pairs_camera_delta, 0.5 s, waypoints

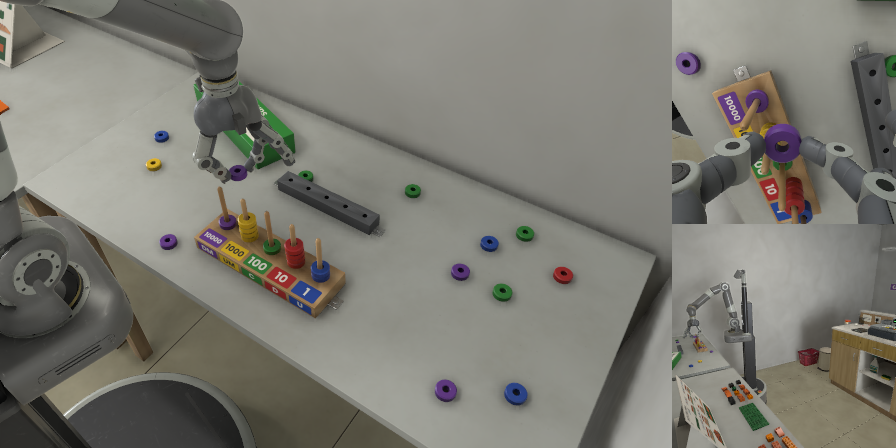R -188 -109 1068, 2 68 73, 84 -41 35, 28, tips 0 -28 175, 30 96 176, 0 23 177, -30 95 176. Base. Camera 880, -2 -68 -73

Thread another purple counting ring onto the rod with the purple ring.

position x=-32 y=+8 z=-14 rotation rx=-0.3 ry=-13.5 rz=-14.4 grip=-15 thumb thumb_x=+0 thumb_y=+16 thumb_z=-5 index index_x=+0 index_y=+0 index_z=+0 middle middle_x=+0 middle_y=-23 middle_z=-9 ring ring_x=+0 ring_y=+0 ring_z=+0
